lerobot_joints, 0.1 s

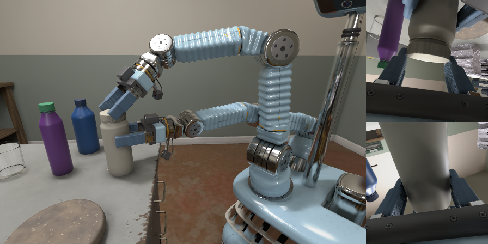R joints -75 86 2 27 -19 -4 11, 276 643 111, 21 98 0, -98 21 -1, 69. L joints 90 -20 39 98 -41 48 58, 277 655 185, -2 77 -64, -100 -2 1, 63. Torso joints 210. Camera -192 785 312, 74 -58 -34, -62 -79 0
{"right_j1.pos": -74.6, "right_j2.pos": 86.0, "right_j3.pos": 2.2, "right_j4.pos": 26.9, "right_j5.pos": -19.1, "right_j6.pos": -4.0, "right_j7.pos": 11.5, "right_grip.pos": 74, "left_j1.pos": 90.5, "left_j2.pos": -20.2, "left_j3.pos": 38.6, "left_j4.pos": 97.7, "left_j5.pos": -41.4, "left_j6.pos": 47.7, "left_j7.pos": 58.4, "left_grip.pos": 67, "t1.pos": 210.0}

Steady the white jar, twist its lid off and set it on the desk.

{"right_j1.pos": -74.5, "right_j2.pos": 85.8, "right_j3.pos": 2.5, "right_j4.pos": 27.3, "right_j5.pos": -19.1, "right_j6.pos": -3.9, "right_j7.pos": 11.6, "right_grip.pos": 65, "left_j1.pos": 99.1, "left_j2.pos": -17.4, "left_j3.pos": 50.4, "left_j4.pos": 93.3, "left_j5.pos": -47.6, "left_j6.pos": 58.2, "left_j7.pos": 71.9, "left_grip.pos": 57, "t1.pos": 210.0}
